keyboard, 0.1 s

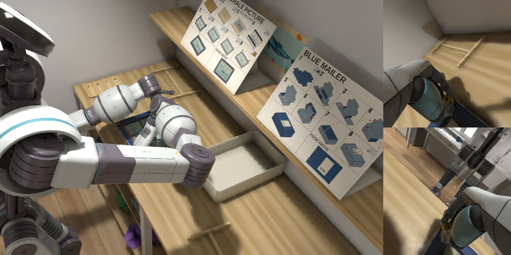R -128 1289 1166, 0 100 -1, -70 0 -71, 14, tips 22 42 152, 33 75 154, 9 78 154. L -110 1289 1514, 0 100 0, 6 0 -100, 14, tips 21 -41 152, 34 -75 154, 8 -75 153. Base. Camera 1342, 4 68 73, 100 -5 0

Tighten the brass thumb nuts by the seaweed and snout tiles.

R> e11 x13 L> e11 x14 thumb 1 -2 -1 index -1 3 -1 middle 0 2 -1
